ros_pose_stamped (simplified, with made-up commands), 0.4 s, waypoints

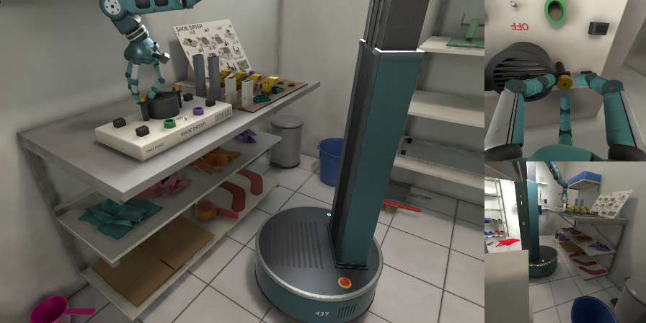R 605 112 936, 18 11 -98, 83 52 21, 39, tips 0 -28 153, 24 14 152, -24 14 153. Base. Camera 204 947 1199, 10 -86 -50, -99 -10 -2
pose: {position: {x: 0.6050, y: 0.1121, z: 0.9361}, orientation: {x: 0.481, y: 0.870, z: 0.094, w: 0.051}}
gripper: {position: 0.0386}
thumb: {thumb_x: 0.0000, thumb_y: -0.0280, thumb_z: 0.1526}
index: {index_x: 0.0239, index_y: 0.0138, index_z: 0.1522}
middle: {middle_x: -0.0235, middle_y: 0.0136, middle_z: 0.1527}
base: {forward: 0.0000, left: 0.0000, turn_left: 0.000}

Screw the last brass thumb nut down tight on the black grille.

pose: {position: {x: 0.6048, y: 0.1129, z: 0.9364}, orientation: {x: 0.021, y: 0.994, z: 0.107, w: 0.001}}
gripper: {position: 0.0384}
thumb: {thumb_x: 0.0000, thumb_y: -0.0271, thumb_z: 0.1528}
index: {index_x: 0.0242, index_y: 0.0134, index_z: 0.1521}
middle: {middle_x: -0.0237, middle_y: 0.0134, middle_z: 0.1526}
